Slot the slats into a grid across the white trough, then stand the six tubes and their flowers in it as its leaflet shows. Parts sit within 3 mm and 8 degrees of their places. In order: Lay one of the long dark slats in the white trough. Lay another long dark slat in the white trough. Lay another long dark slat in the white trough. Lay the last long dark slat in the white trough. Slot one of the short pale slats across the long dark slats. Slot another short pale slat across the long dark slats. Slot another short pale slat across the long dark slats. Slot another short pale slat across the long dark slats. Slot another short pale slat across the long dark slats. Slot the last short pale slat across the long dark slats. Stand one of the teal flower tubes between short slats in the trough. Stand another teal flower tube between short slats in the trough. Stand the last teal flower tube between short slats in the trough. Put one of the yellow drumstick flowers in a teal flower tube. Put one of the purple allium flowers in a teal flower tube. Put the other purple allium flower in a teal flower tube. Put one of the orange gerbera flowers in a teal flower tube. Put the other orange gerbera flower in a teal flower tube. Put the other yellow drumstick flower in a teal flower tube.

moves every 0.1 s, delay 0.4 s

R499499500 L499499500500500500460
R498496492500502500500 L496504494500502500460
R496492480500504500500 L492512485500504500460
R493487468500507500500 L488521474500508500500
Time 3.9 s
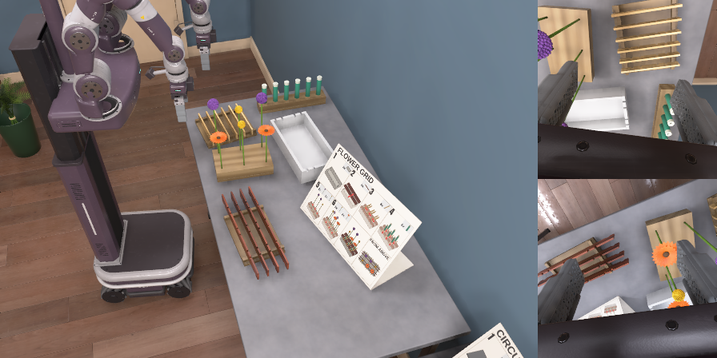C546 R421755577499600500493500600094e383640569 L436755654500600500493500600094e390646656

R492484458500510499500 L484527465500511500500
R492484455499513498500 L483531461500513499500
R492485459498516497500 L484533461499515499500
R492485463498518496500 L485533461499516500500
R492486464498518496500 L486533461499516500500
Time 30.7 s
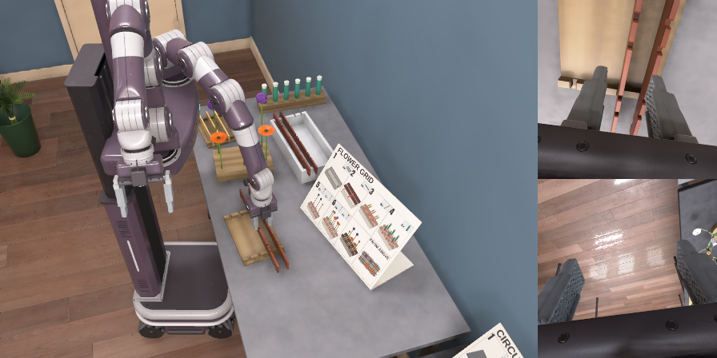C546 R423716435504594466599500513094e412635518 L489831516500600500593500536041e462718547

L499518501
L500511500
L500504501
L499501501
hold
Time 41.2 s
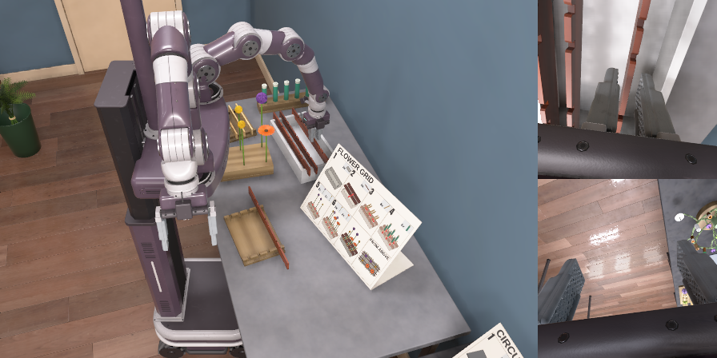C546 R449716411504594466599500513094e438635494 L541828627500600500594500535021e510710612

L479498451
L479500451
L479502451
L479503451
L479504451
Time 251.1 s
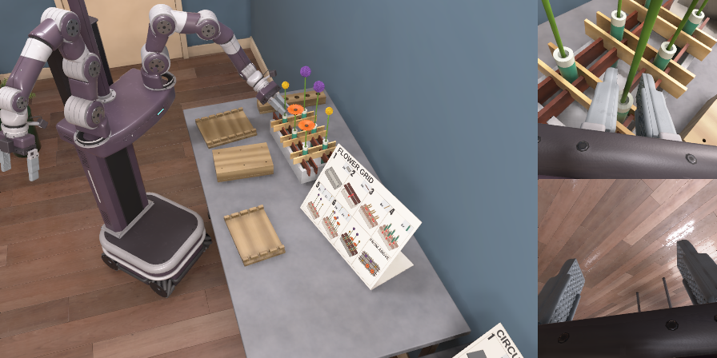C546 R307761510487594468592500461094e339681587 L514816655570549448439502421022e436731676

L465485525
L465481525
L466478523
L470478521499501500500
L477481517
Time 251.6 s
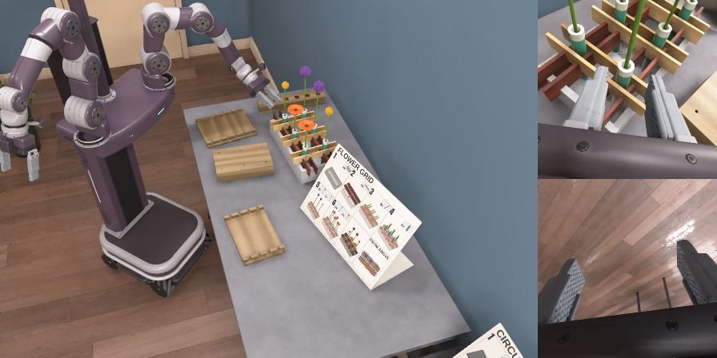C546 R307761510486594468592500461094e339681587 L501813665570550449440503420050e430726680

L484486511
L492493505
hold
L500499500
hold
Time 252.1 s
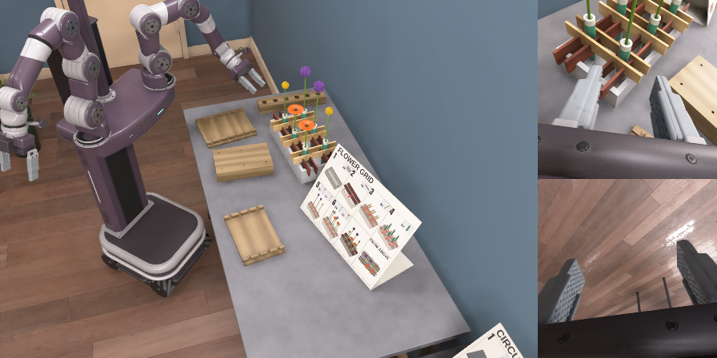C546 R307761510487594468592500461094e339681587 L485802677570549448440503420050e417716686

hold
hold
hold
hold
hold
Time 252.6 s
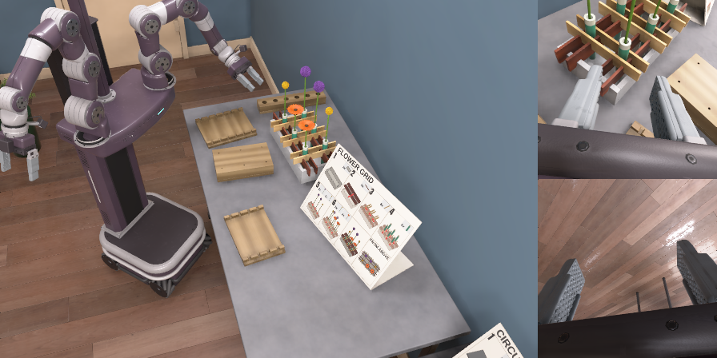C546 R307761510487594468592500461094e339681587 L484801678570549448439502421050e415714686

hold
hold
hold
hold
hold
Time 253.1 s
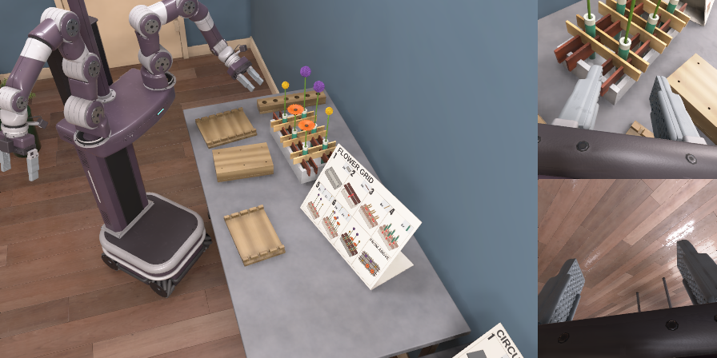C546 R307761510487594468592500461094e339681587 L484801678570549448439502421050e415714686

done
